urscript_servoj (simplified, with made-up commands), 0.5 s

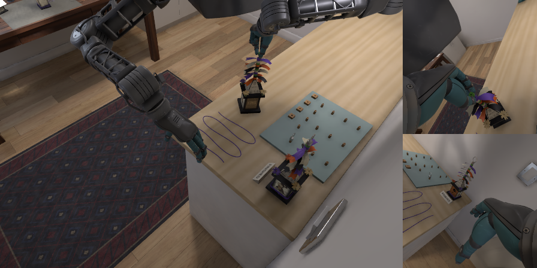R joints -24 56 23 122 76 -68 -26, 412 -385 1016, 1 0 -100, 78 63 0, 96, tips 15 -12 123, 21 106 124, 4 106 125, -13 107 122. L joints 87 14 -96 122 120 -89 -94, 191 10 1078, 1 3 -100, 93 -36 0, 7, tips 15 -35 125, 24 -58 126, 6 -56 125, -10 -41 64. Torso joints 451. Base. Camera 815 -533 1612, -55 28 -79, 43 90 1
right: servoj([-0.4169, 0.9696, 0.3993, 2.1226, 1.3221, -1.1818, -0.4521])
right: rq_move(0)
right: set_thumb([0.015, -0.012, 0.123])
right: set_index([0.021, 0.106, 0.124])
right: set_middle([0.004, 0.106, 0.125])
right: set_ring([-0.013, 0.107, 0.122])
left: servoj([1.5152, 0.2406, -1.6838, 2.1228, 2.1022, -1.5582, -1.6390])
left: rq_move(236)
left: set_thumb([0.015, -0.035, 0.125])
left: set_index([0.024, -0.058, 0.126])
left: set_middle([0.006, -0.056, 0.125])
left: set_ring([-0.010, -0.041, 0.064])
set_torso([0.451])
set_base([0.000, 0.000, 0.0000])

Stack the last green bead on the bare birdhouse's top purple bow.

left: servoj([1.5069, 0.2357, -1.6977, 2.1191, 2.0788, -1.5557, -1.6471])
left: rq_move(246)
left: set_thumb([0.015, -0.037, 0.124])
left: set_index([0.024, -0.056, 0.125])
left: set_middle([0.006, -0.055, 0.125])
